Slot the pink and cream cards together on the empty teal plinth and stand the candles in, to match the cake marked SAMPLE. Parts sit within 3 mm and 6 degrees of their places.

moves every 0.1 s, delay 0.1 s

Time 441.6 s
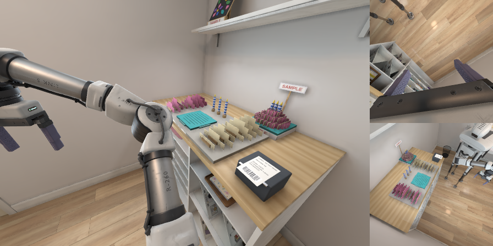C529 R401553317500600500400500497110e480537321

hold
R500499500
R500495500e500495500
R500489500e500489500
R500483500e500483500
R500479500e500480500
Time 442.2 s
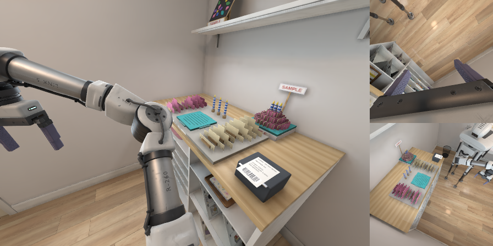C529 R401553317500600500400500497110e480537321

R500475500e499477499
R500474500e499476498
R500476500e499478499
R500479500e500479500
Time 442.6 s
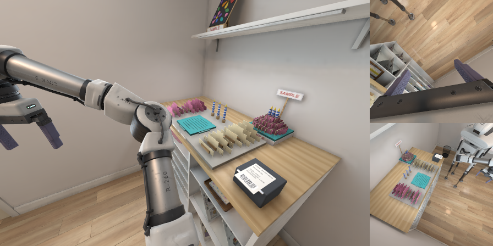C529 R401552317500600500400500497110e480536321

R500479500e500479500
R500480500e501479500
R500479500e500479500
R500480500e500479500
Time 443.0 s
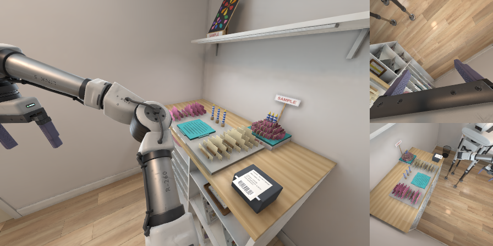C529 R401551317500600500400500497110e480536321

R500481500e500480501
R500480500e500479501
R500478500e500478500
R500477500e500478499
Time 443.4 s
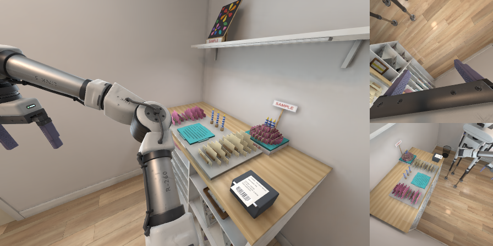C529 R401552317500600500400500497110e480536321

R500479500e500479500
R500479500e500478500
R500479500e500479500
R500480500e500480500
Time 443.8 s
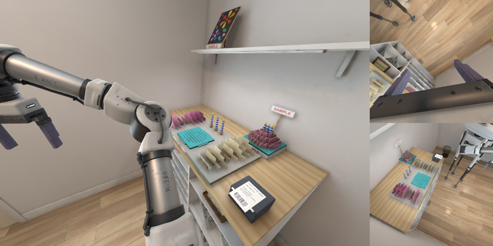C529 R401552317500600500400500497110e480536321

R500481500e500480501
R500479500e500478500
R500479500e500478500
R500481500e501480501
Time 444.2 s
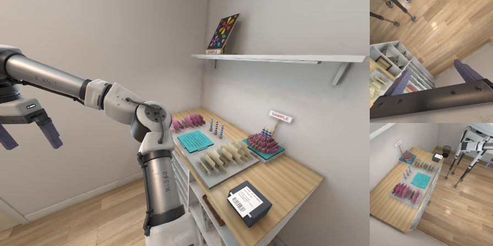C529 R401552317500600500400500497110e480536321

R500486500e501483503
R500491500e501489502
hold
hold
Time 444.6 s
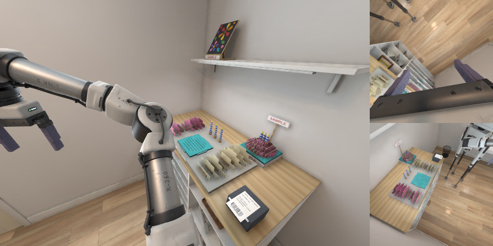C529 R401554317500600500400500497110e480537321

hold
hold
hold
R500500500 B501501499
B502504497
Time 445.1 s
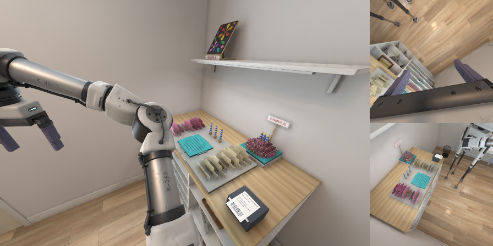C529 R401553317500600500400500497110e480537321

B503506495
B503509493
B504511491
B506513489
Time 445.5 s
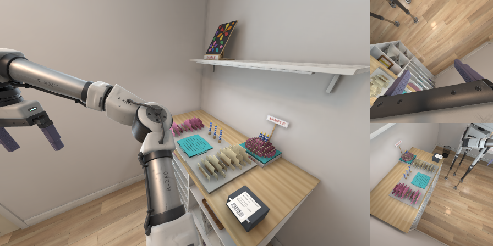C529 R401554317500600500400500497110e481537321

B507515488
B508518486
B508520484
B510522482
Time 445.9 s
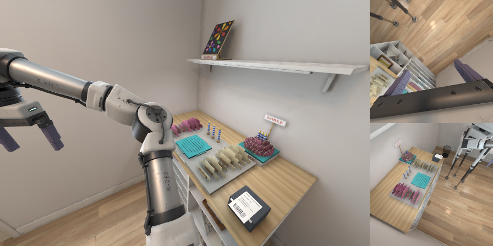C529 R401554317500600500400500497110e481537321

B511524481
B512527479
B512528478
B513530476
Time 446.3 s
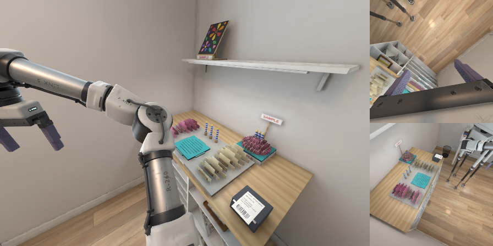C529 R401554317500600500400500497110e481537321

B514532475
B515534473
B516535472
B517536470
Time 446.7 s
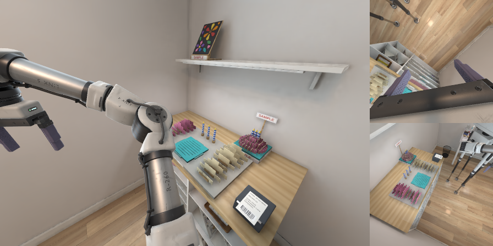C529 R401554317500600500400500497110e481537320

B518538469
B518540468
B518541468
B519542467
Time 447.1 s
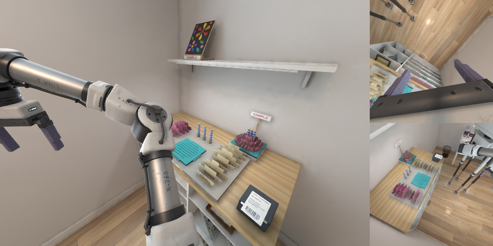C529 R401554317500600500400500497110e481537320

B520543465
B521544464
B521545464
B521546464
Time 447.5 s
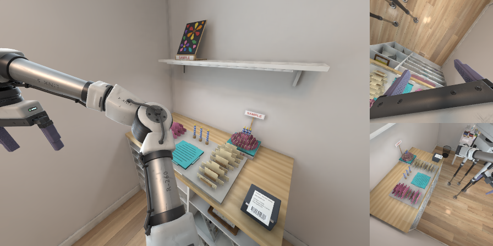C529 R401554317500600500400500497110e481537320

B521546463
B521546462
B522547462
B522548462
